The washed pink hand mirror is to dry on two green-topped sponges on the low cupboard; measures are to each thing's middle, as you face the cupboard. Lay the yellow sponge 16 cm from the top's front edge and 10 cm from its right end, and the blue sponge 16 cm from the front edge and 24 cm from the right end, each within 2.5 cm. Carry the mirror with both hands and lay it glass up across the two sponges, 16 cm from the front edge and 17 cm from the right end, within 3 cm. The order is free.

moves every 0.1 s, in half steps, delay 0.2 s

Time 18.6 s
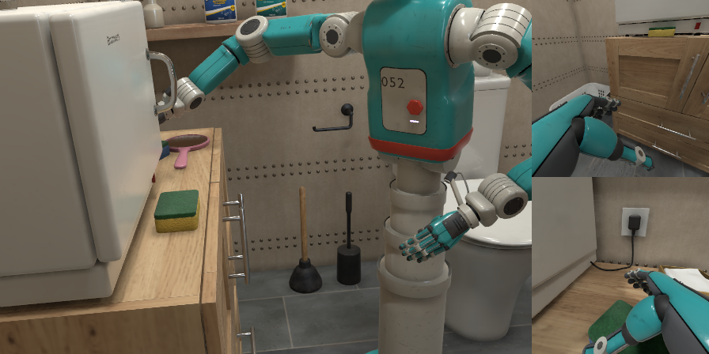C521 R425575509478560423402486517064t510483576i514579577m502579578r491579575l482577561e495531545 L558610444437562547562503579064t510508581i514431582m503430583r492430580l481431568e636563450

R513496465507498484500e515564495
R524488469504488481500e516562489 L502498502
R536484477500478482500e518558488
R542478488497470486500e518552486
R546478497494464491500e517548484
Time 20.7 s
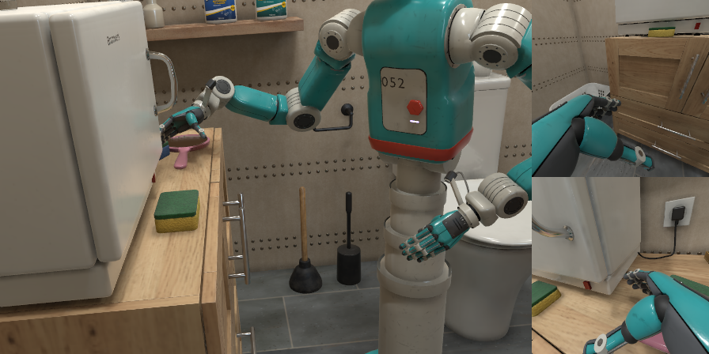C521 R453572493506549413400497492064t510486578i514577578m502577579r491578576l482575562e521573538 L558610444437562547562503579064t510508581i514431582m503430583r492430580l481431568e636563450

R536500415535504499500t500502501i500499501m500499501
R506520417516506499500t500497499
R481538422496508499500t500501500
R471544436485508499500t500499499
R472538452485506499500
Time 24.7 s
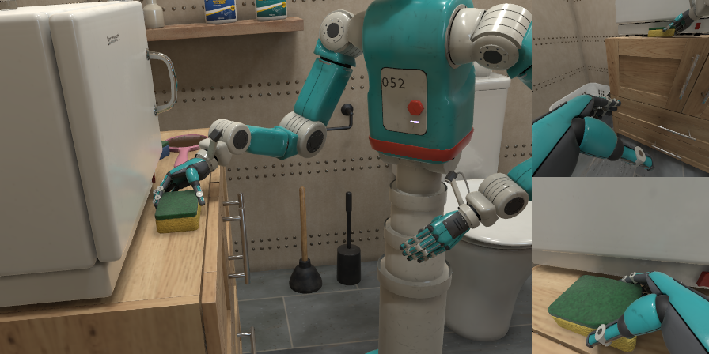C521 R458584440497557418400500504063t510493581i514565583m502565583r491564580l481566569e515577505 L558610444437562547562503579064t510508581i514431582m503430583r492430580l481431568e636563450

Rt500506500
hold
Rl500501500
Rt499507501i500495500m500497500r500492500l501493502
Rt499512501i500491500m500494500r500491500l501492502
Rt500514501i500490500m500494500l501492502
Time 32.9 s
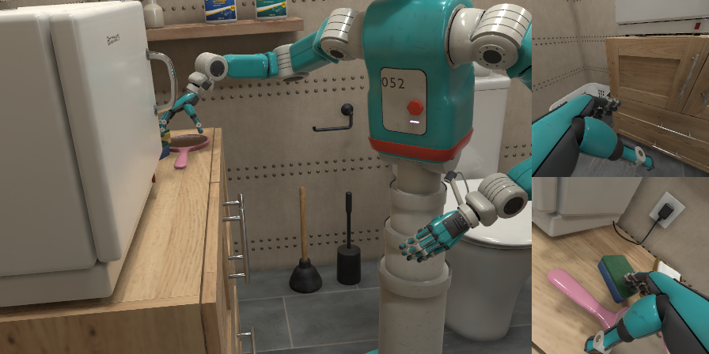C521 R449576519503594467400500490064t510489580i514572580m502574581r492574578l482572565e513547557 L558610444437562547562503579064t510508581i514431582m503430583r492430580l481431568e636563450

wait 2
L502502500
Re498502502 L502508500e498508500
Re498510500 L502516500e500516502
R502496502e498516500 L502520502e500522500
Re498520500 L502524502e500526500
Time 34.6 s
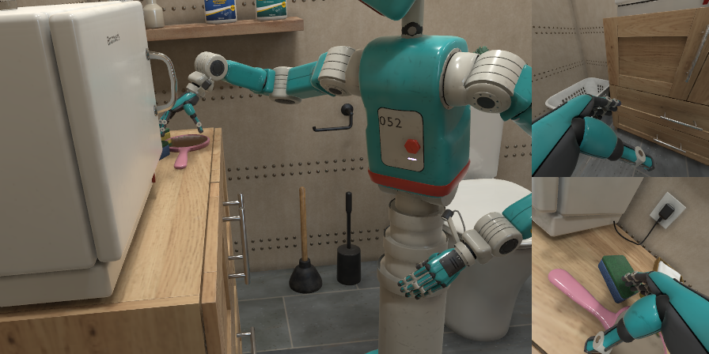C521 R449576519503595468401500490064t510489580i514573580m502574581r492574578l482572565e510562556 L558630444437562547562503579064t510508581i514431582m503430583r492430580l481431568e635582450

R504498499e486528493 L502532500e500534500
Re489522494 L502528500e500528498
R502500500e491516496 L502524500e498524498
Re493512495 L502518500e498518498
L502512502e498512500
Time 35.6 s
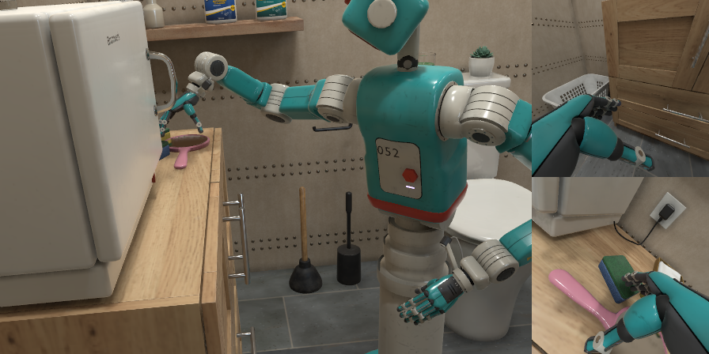C521 R449576519503595468401500490064t510489580i514573580m502574581r492574578l482572565e506571553 L558642444437562547562503579064t510508581i514431582m503430583r492430580l481431568e635594449

Rm500498500
Rt500501501i498499501m500487499r500491502l500497502
Rt500502501i497497501m501464489r500473498l501483506
Rt500503502i496496502m501459474r501457481l504460497
Rm501470471r502463465l504457479
Rm500488481l503471471
Rm501497493l501491476
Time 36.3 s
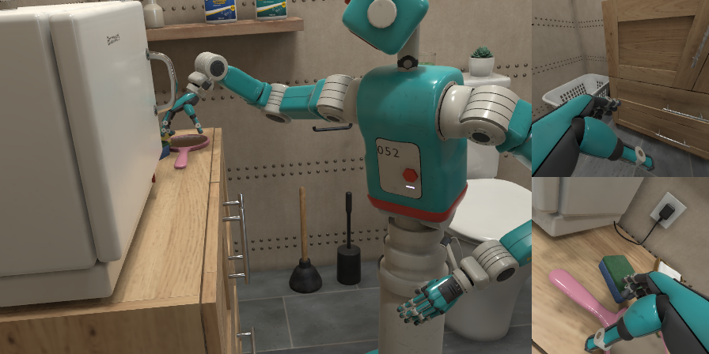C521 R449576519503595468401500490056t510490580i511571581m503541571r492547576l483554571e506571553 L558642444437562547562503579064t510508581i514431582m503430583r492430580l481431568e635594449

Rm501499496
Rr500500498l500501496
Rm500500497
R502502500t500504501i500497501
R504510499
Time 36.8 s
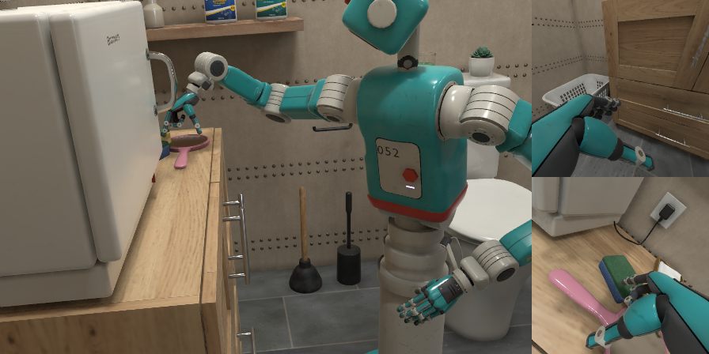C521 R449576519503595468401500490048t510492581i510569582m504529550r494527545l486526540e506571553 L558642444437562547562503579064t510508581i514431582m503430583r492430580l481431568e635594449

R504516497t500508501i500493501
R504522497
R502526498t500506500i500490500
R502526498t500504500i500496500
R504524497t500503500i500496500
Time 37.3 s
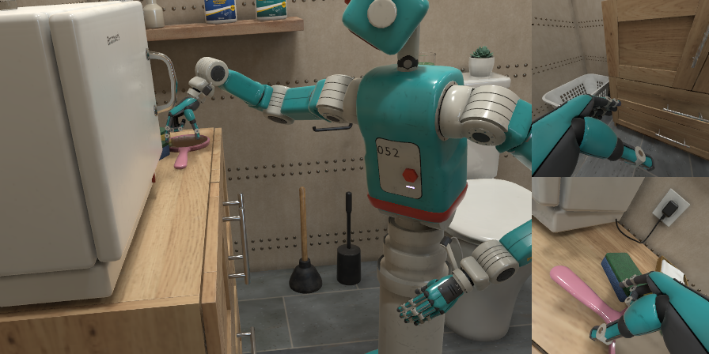C521 R449579518503595468401500490037t510499582i510563583m504529549r494527544l486526540e507572554 L558642444437562547562503579064t510508581i514431582m503430583r492430580l481431568e635594449

R504522497t500504500i500497500
R502520498t500504500
R502516500t500501500i500499500
R502510502t501510499i501490499m500500499r500500499l501500499
R502506502t500503500i500497500m500500501
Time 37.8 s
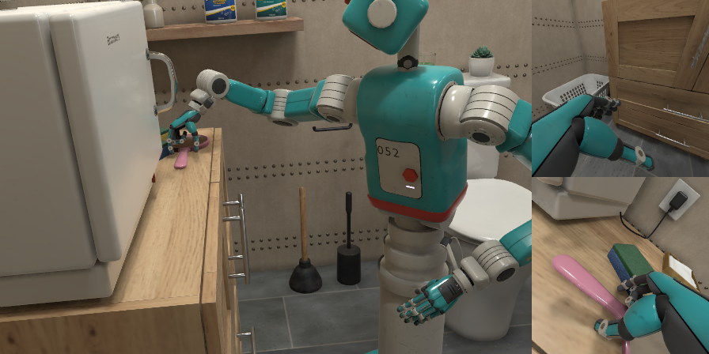C521 R449586518503595468401500490028t510505582i510556583m504529549r494527544l486526540e509574554 L558642444437562547562503579064t510508581i514431582m503430583r492430580l481431568e635594449

Rt500515498i501487498m500500499r500500498
Rt499500500i499505500m500500501r500500501l500500501
Ri500507500r500500501l500500501
Rt498496500i499509500r500500501
Rt498496500i500507500
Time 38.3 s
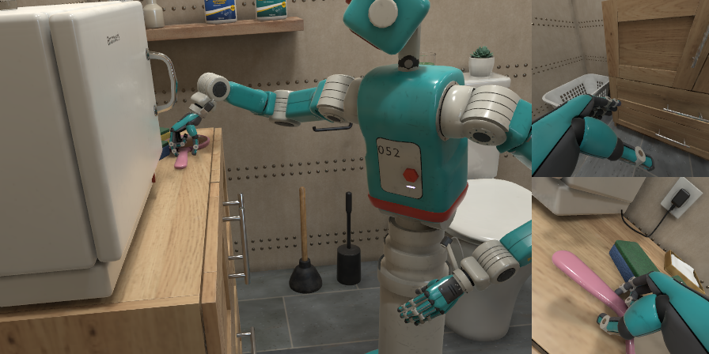C521 R449587518503595468401500490018t511510582i510547582m504529548r494527543l486526539e509575555 L558642444437562547562503579064t510508581i514431582m503430583r492430580l481431568e635594449

Rt498495500 Lt502499500i500499499
Ri500503500 Lt520486501i501494497m500495499r500499500
Lt537467494i502483491m500488497r499492497l499498499
Rt497494500 Lt537448481i503479486m500478492r498487494l496494495
Rt497494501 Lt515440470i503481485m500475487r497478486l494490491
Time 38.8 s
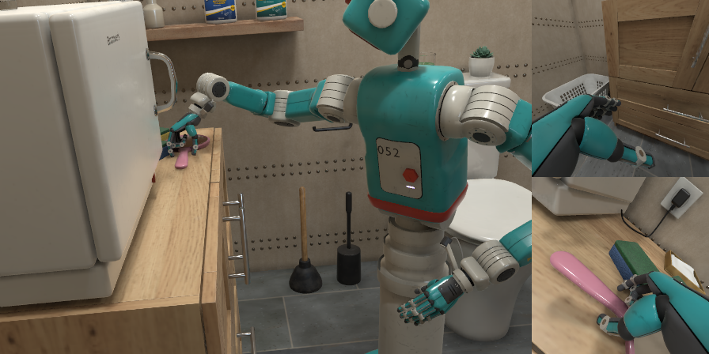C521 R449587518503595468401500490023t511509582i510556582m504529549r494527544l486526540e509575555 L558642444437562547562503579064t511507582i514431582m503430583r492430580l481431568e635594449

Ri500499501 Lt494453473m500481488l493490490
Rt497493500i500498500 Lt486473484r499491493l495492492
Rt496493500 Lm500496496r499495495
Rt496492500 Lt495496498i500500499
R506504499 L491492506496504501500t496497499
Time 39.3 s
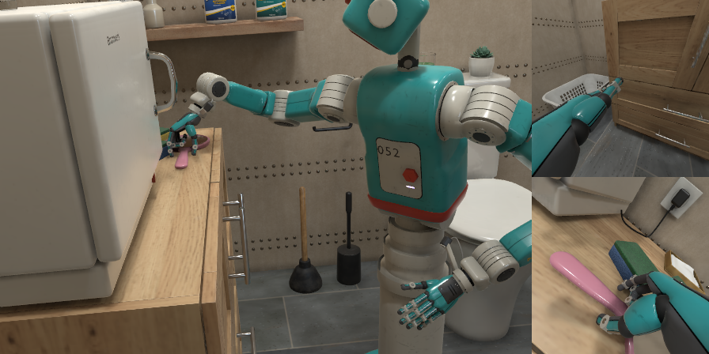C521 R449587518503595468401500490024t511509582i510557583m504529549r494527544l486526540e509575554 L558642444437562547562503579026t546439554i517407566m502401570r489407568l475423561e635594449

R512502500500496500500t496493499 L471476516489514504500
R521504502500488500500 L450460526481522508500i500500499l500500499
R527504505500480500500 L436448535475530509500t499499499i500500499
R532502506500474500500 L428442539473534509500i500498497
R530502508498472502500 L425438541471536508500l500500499
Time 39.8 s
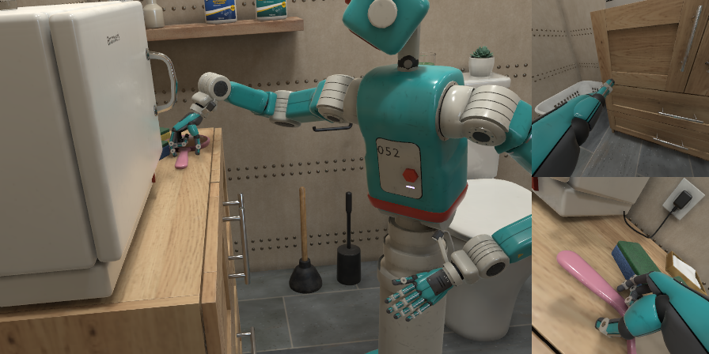C521 R451587518505595468401500486026t510506582i510555582m504529549r494527544l486526540e510575555 L552638447440564548568510572019t537432550i517408567m502399567r488404564l474419557e633596451

R528502509498476502500 L425438541469536510500l500500499e435548480
R524502508500480500500e511502506 L425438541471536510500e423546470
R517502505500486500500t497496500 L424440539471536510500l500500499e407542471
R511502504500492500500 L425438541471536510500l500498497
R507502503500496500500t501504500i500494500 L425438541471536510500
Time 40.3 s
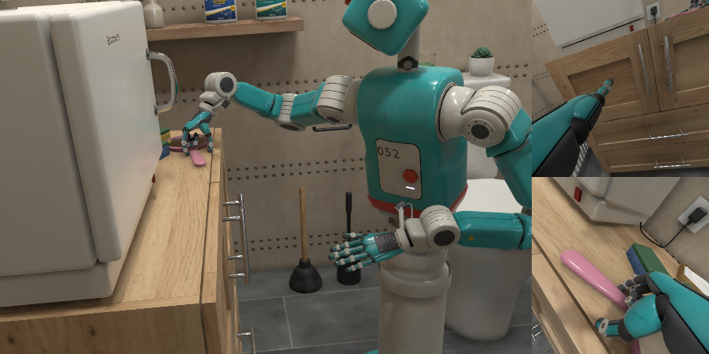C521 R457587519511594469406500465027t510505582i510556582m504529549r494527544l486526540e514577556 L532622458450572547585532542018t537431549i517407567m502399567r488404564l474421559e619608448

R502502500t502505500 L425438541471536510500
R500502498 L425440541471538510500
R498502498t502505500 L425440541471536510500
Rt501505500 L425438541471536510500
Rt501501500i500499500 L425438541471536510500e381442475
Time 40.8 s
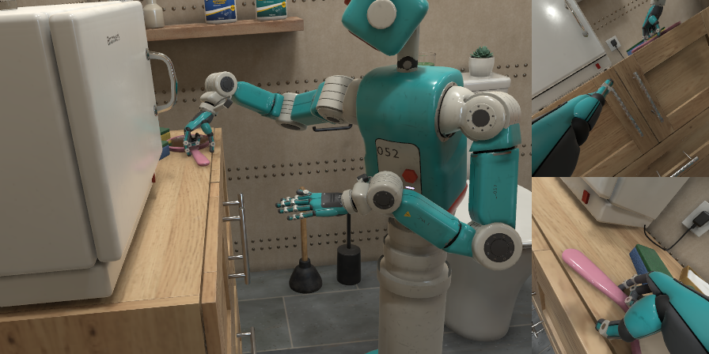C521 R458588520512595470408499462028t509505582i510557582m504529549r494527544l486526540e514577556 L512607469458580543589545501018t537431549i517407566m502399567r488404564l474421558e588613442

R502502500t501512500i501489500m500500499r500500499l500500499 L427438541471536510500e387418465
Rt502522497i502479497m500500498r500500498l500500498 L427438541472536512500e395394466
Rt502530493i503472493 L428446541474532511500e411388481
Ri502475492m500500498r500500498 L433464542479526508500e427400504
Ri500489495m500500498r500500498l500500498 L444486537485518505500e447426521
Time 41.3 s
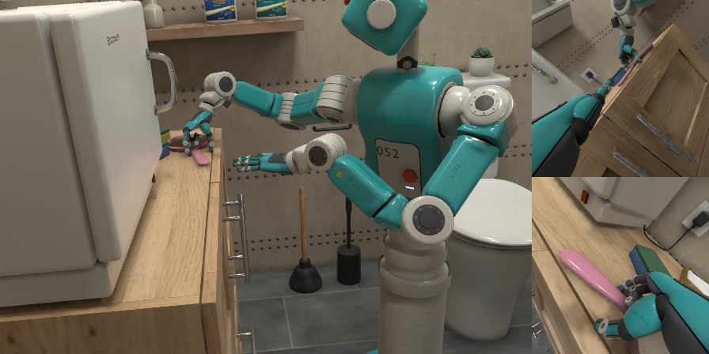C521 R457587519512595470408499462026t510505582i511552583m504529549r494527543l486526539e514577556 L492591481464587533578548460018t537431549i517407566m502399567r488404564l474420558e557595435

Ri499496498m500500498 L459504528e468454523
Rm500500498r500500498 L475510519e483476516
Rm500500498r500500498l501500498 L488510511e491488508
Rm500500498 L495504505e496492503
Rm500500498r500500498
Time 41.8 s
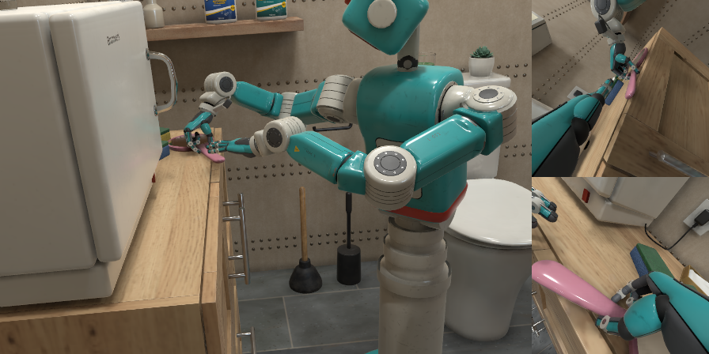C521 R458588520513594470408501462014t511507582i512534578m504529546r494527540l486526536e514577556 L479588489465589528570545445018t537431549i517407566m502399567r488404564l474420558e545577438

Rm500500498
Rm500500498r500501499l500501499
hold
Rm500501499
Rl500501500
Rr499501499 L504498501
hold
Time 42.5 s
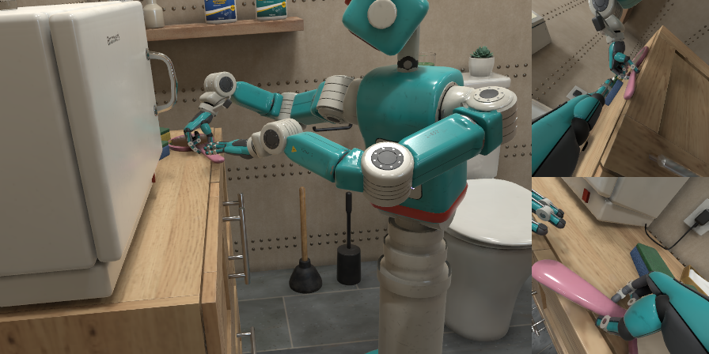C521 R458588520513594470408501462014t511507582i512534579m504529542r494527538l486527534e514577556 L478589490464589528570545445018t537431549i517407566m502399567r488404564l474420558e544576439

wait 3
R500498498
R502496500
R502496502
hold
R502496500 L504498499
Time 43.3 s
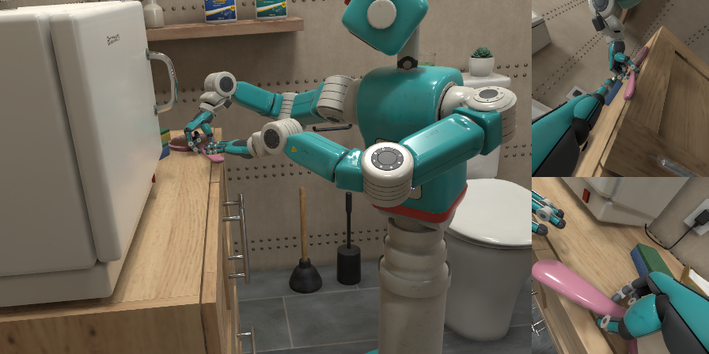C521 R458588520513594470408501462014t511508582i512534579m504530542r493528537l486528534e514577556 L478589490464589528570545445018t537431549i517407566m502399567r488404564l474420558e544576438

Ri501495498
hold
hold
Ri501494497 L509506506500502500500
L517514515e502502498
L520518520500504502500e503500495
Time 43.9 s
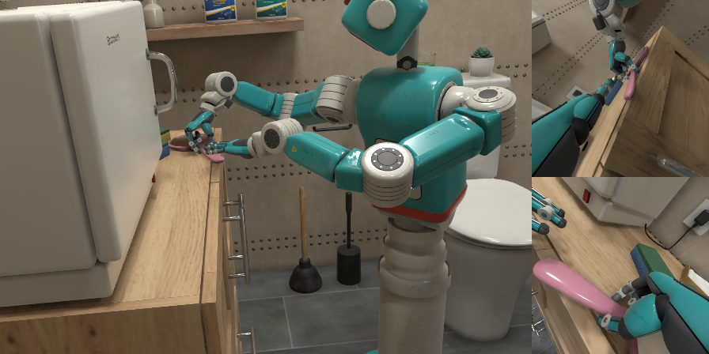C521 R458588520513594470408501462013t510509582i512535579m504530542r493528537l486528534e514577556 L478589490464589528570545445018t537431549i517407566m502399567r488404564l474420558e544576438

L520522520500504502500e501498496
L515522515500504500500e502500498
L508520509
L505514503
L502510502
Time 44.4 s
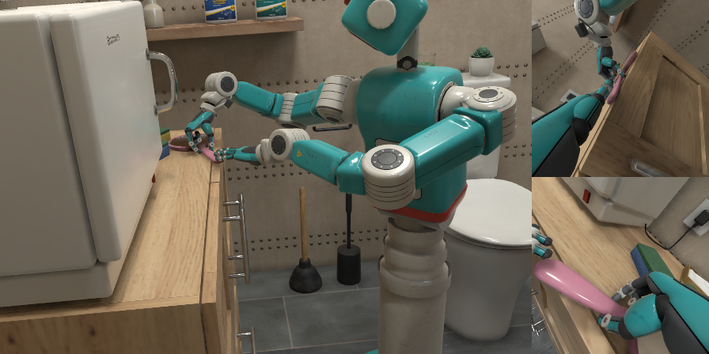C521 R458588520513594470408501462013t510509582i511535579m504530542r493528537l486528534e514577556 L482594495465589529568546442018t537431549i517407566m502399567r488404564l474420558e545577437

R500494500 Le498492500
R500490500 L502498502
R500486500 L504492499e495484497
R500482500t502527491i502488494 L504488501e495482497
R504482501t502518495i503483493 L504486501e496484499
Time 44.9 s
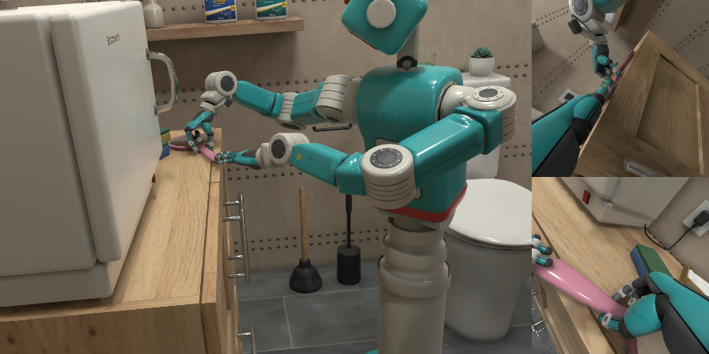C521 R458587520513595470408500462011t510513582i511538580m504530542r493528537l486528534e514577556 L482596495465589530568546442019t537431549i517407566m502398566r488404564l474420558e545577437

R504484501t502514497i502485494 L504486501m501502502
Rt502516496i502481492 Lm500502503
Rt502519494i502481489 L504496501m500502503
Rt502517495i499484491
Rt504512497i500492496 Lm500501501
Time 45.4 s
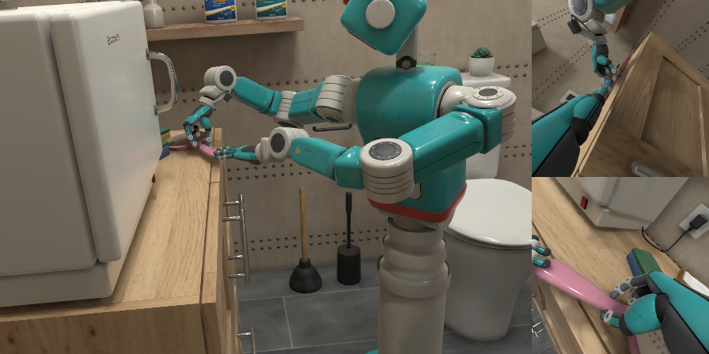C521 R458584520512595470408500462009t510515582i515537581m504530542r493528537l486528534e513576556 L482593495465589530568546442019t537431549i517407566m503398566r488404564l474420558e544574437

hold
Rt505512497
Lm500500499
L506498501i500500499m500501500
Lm500501501
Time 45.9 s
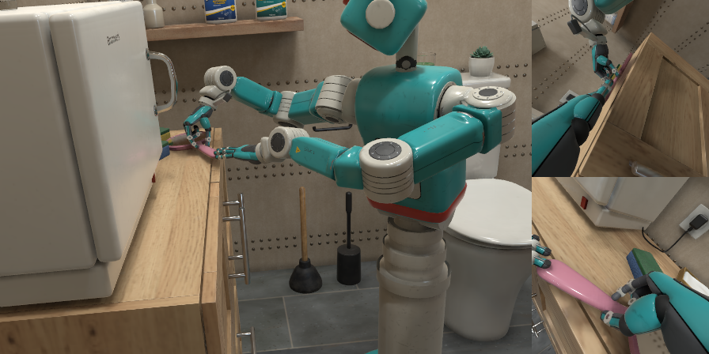C521 R458584520512594470408500462009t509515582i512537581m504530542r493528537l486528534e513576556 L482593495465589529568546442019t537431549i517407566m503398567r488404564l474420558e544574437

hold
Li501498497l500500499
hold
L504504499
R504504499 L504510499l499500500
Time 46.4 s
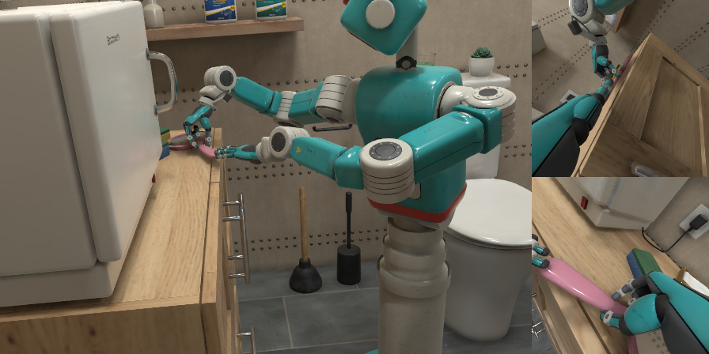C521 R458584520512595470408500462009t510515582i512537581m504530542r493528537l486528534e513576556 L482593495465589530568546442018t537431549i517408567m502399567r488404564l474420558e544574436

R504508499 L504512501i500498497l499498498
R502508502 L504512501m501501501
R502504502t502506499i500495498 L504508501
R502502500t500501500i500500501
Rt499497500i500503500
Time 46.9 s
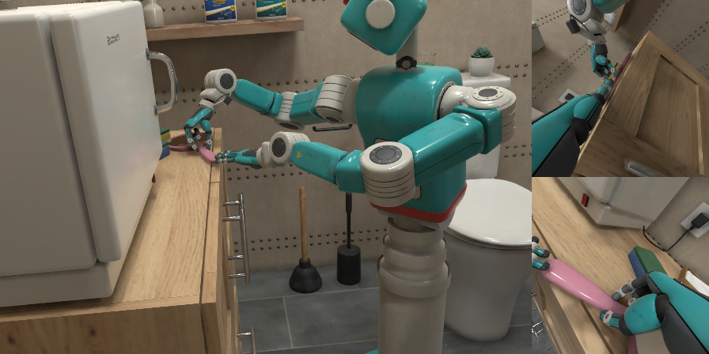C521 R458586520512594470408500462009t510515582i512537581m504530542r493528537l486528534e514577556 L482596495465589530568546443018t537431549i518407567m503399567r488404564l473419557e545575437

Rt499495500i500505501 L502500502l500500499
Rt499489499i500513501m500499502r500500501l500500501
Ri499515502m500499504r500498502l501498502
R504500501t500495500i499511501m500499505r500499504l500499502 Ll501500500
Rt500500501i499506500m500500505r500499502l500499503
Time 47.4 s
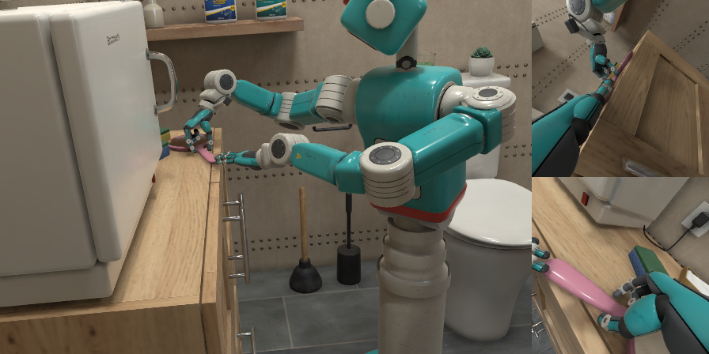C521 R458586520513594470408500462016t510510582i511543582m504530542r493528537l486528534e514577556 L482596495465589529568546442018t537431549i518407566m503399568r488404564l474420557e545575437

Rr500500502l500499503
Rt500502500m500500502 Ll499500500
R502498502500494500500r500500501 L504496499l499500500
R505500503500488500500r500500501l500500501 L504494501
R507502503500482500500r500500501 L504492501
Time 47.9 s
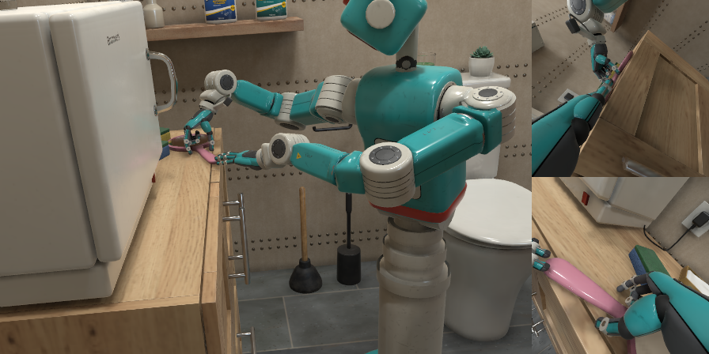C521 R458587520513595470408500462026t510506583i510554582m504529548r493527541l486526538e514577556 L482596495465589529568546442018t537431549i518407566m503399568r488404564l475421559e545575437

R507502503500480502500r500500501 L504492501
R505500503500484502500r500500501 L504492499
Rr500500501
Rr500500501
R504498499
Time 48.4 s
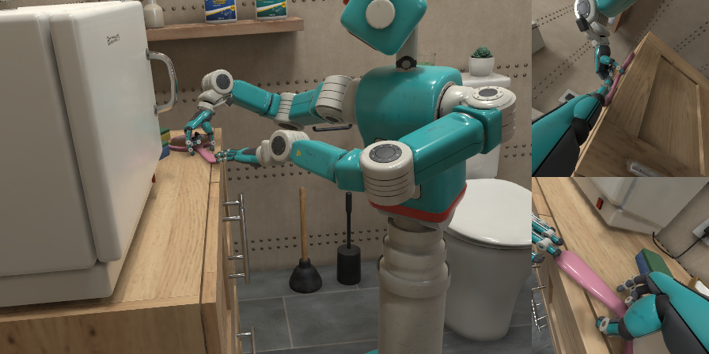C521 R459587521516595472414500449025t510507582i510554582m504529549r493527543l486526539e513577556 L482595495465589529568546442018t537431549i518407566m503399568r488404564l474421559e545575437

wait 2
R502500500500506500500 L502500502
R502500500500510498500t500505500i500494500 L500500500
R502500500500508498500 L498498500
R502500500500504500500t500505500 L498498500
Rt499500500i500495500 L498500498
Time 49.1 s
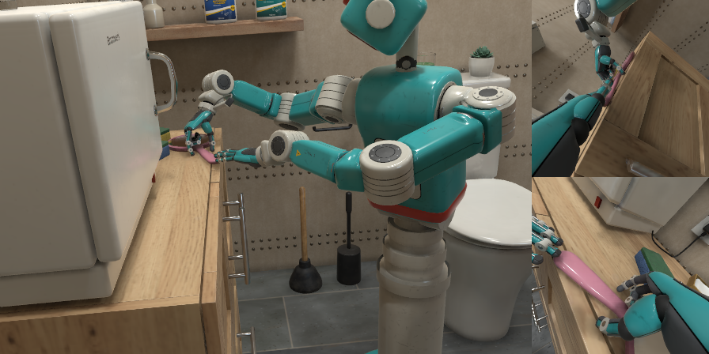C521 R459587520516595472413500451025t510507582i510554582m504529549r493527543l486526539e514577556 L482595495465589529568546442018t537431549i518407566m503399568r488404564l474421559e545574437

L498500498
Ri500496500 L496498499
Ri500495500 L496498501
L498498500
Rt500501500i500495500
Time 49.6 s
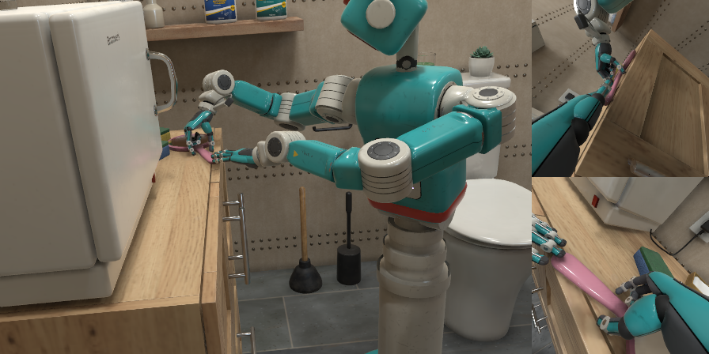C521 R459587520515595471412500453021t510508582i510550583m504529549r493527543l486526539e514577556 L481595495465589529568546442018t537431549i518407566m503399568r488404564l474421559e544574438

Ri500494500
hold
Ri500493500
Ri500492499
Ri500491499
Ri500491499
Ri501492500
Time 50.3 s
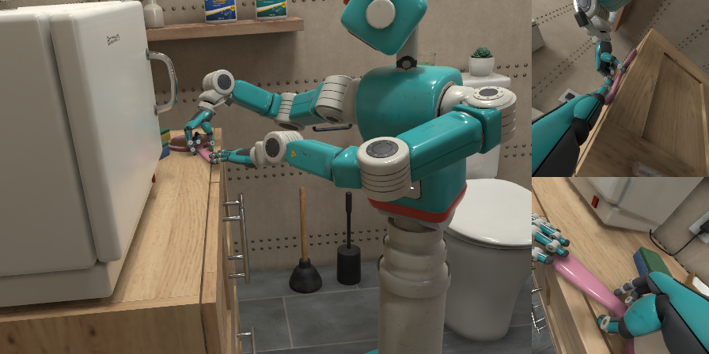C521 R459587520515595471412500453019t510509582i510547584m504529549r493527543l486526539e514577556 L480595494465589529568546442018t537431549i518407566m503399568r488404564l474421559e544573438

Ri501492499
R504502501i501490499
Rt501508499i502488496
Rt501519496i503481491m500500499r500500499l501500499 L502498500
Rt502528491i505476485m500500498r500500498l501500498
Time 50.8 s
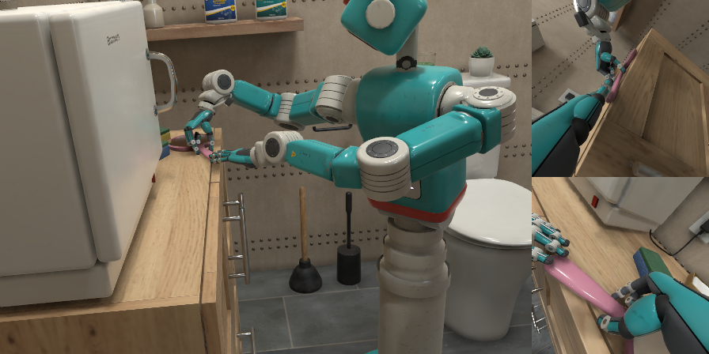C521 R459587520515595471412500453015t510509582i510539584m504529549r493527543l486526539e514577556 L480595494465589529568546442018t537431549i518407566m503399568r488404564l474421559e544573438

Rt501515497i502488494m500500499r500500499l500500499
Rt500499500i499502501m500500501r500500501l500500501 L504500501
R502498500t500496500i500504501l500500501
Rt500494500i500505500l500500501
Rt500494500i499512499
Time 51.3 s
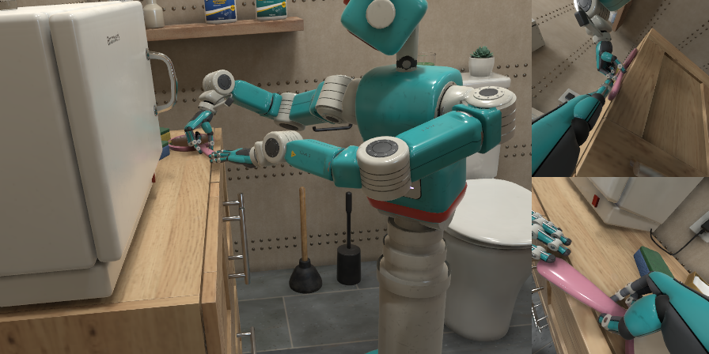C521 R459587520516595471412501453012t510510582i511535583m504529547r493526542l486526538e514577556 L479595494465589529568546442018t537431549i518407566m503399568r488404564l474421559e544573438

Rt500498500i499516499
Rt500503500i499511500
Rt500507500i500504500
Rt500507500
R504496501
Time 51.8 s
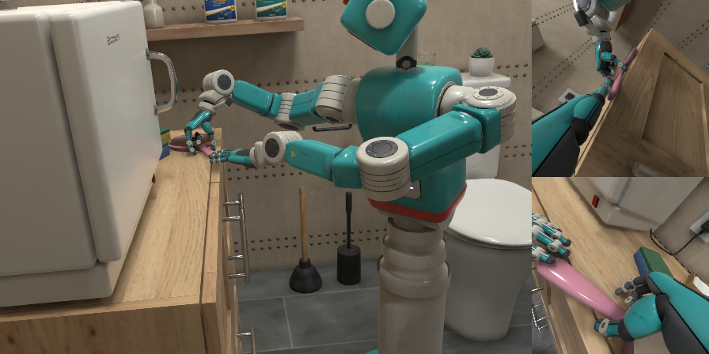C521 R459587520516595471412500453025t510505582i510550582m504529549r493527543l486526539e514577556 L479595494465589529568546442018t537431549i518407566m503399568r488404564l474421559e544573438

R504494501500498500500t500504500i500499500
R507496503500496500500
R507498503500494500500t500501500
R507498503
R507498503500496500500
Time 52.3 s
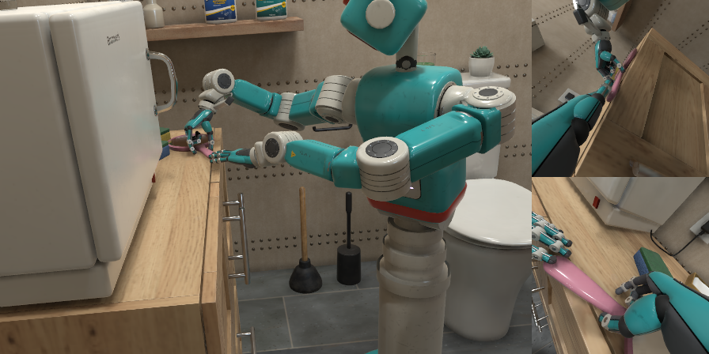C521 R459587521516595472412500452017t510512582i510549583m504529549r493527543l486526539e514577556 L479595494465589529568546442018t537431549i518407566m503399568r488404564l474421559e544573438

R509498502500494500500
hold
R504498501
R504498501500498500500
hold
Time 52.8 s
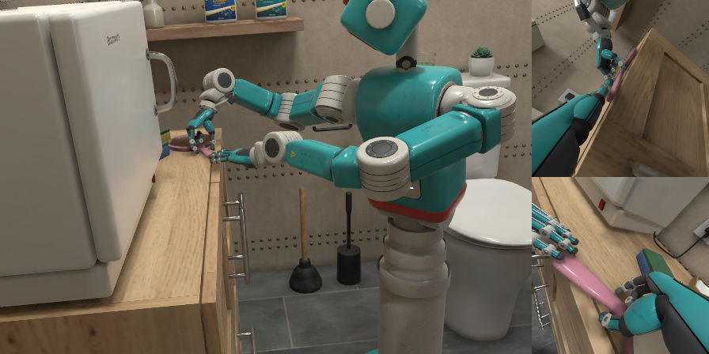C521 R460587521517594472414501448017t510512582i510549583m504529549r493527543l486526539e514577556 L479595494465589529568546442018t537431549i518407566m503399568r488404564l474421559e544573438

hold
hold
R502500500
R500500498t500505500i500496500
hold
Rt500505500i500496500
